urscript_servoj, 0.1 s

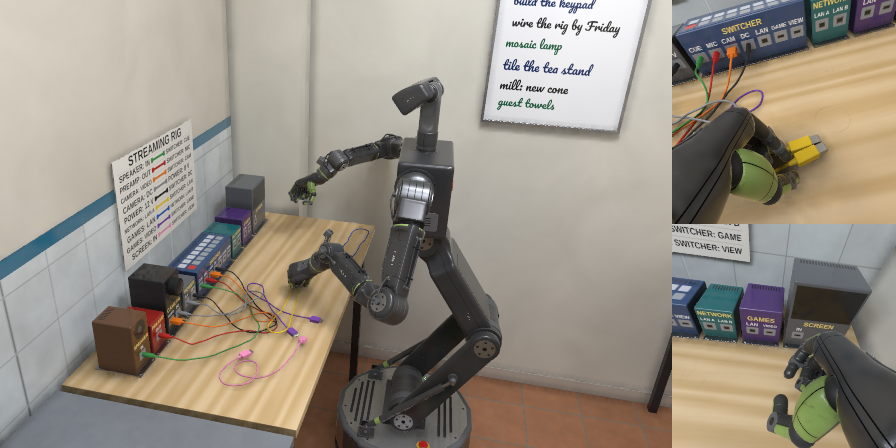R joints 52 67 -63 126 42 -59 92, 469 -208 958, 13 46 -88, 95 -31 -2, 10, tips 17 29 107, 17 65 108, 6 44 74, -10 40 66, -21 39 60. L joints 5 41 -38 125 15 -60 67, 388 120 815, 4 -41 -91, -100 -9 0, 4, tips 15 -33 124, 16 -60 125, 6 -44 75, -10 -40 66, -22 -39 60. Torso joints 443. Base. Camera 22 1794 1826, 14 -90 -42, -99 -17 4
servoj([0.9115, 1.1753, -1.0944, 2.1989, 0.7337, -1.0301, 1.6029]) # right
rq_move(227) # right
set_thumb([0.017, 0.029, 0.107]) # right
set_index([0.017, 0.065, 0.108]) # right
set_middle([0.006, 0.044, 0.074]) # right
set_ring([-0.010, 0.040, 0.066]) # right
set_little([-0.021, 0.039, 0.060]) # right
servoj([0.0923, 0.7237, -0.6602, 2.1805, 0.2658, -1.0534, 1.1697]) # left
rq_move(245) # left
set_thumb([0.015, -0.033, 0.124]) # left
set_index([0.016, -0.060, 0.125]) # left
set_middle([0.006, -0.044, 0.075]) # left
set_ring([-0.010, -0.040, 0.066]) # left
set_little([-0.022, -0.039, 0.060]) # left
set_torso([0.443])
set_base([0.000, 0.000, 0.0000])

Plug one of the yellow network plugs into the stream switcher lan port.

rq_move(228) # right
set_thumb([0.017, 0.030, 0.107]) # right
set_ring([-0.010, 0.040, 0.065]) # right
rq_move(255) # left
set_thumb([0.015, -0.038, 0.124]) # left
set_index([0.016, -0.056, 0.125]) # left
set_ring([-0.009, -0.040, 0.066]) # left
set_little([-0.021, -0.040, 0.060]) # left
set_base([0.000, 0.000, 0.0006])
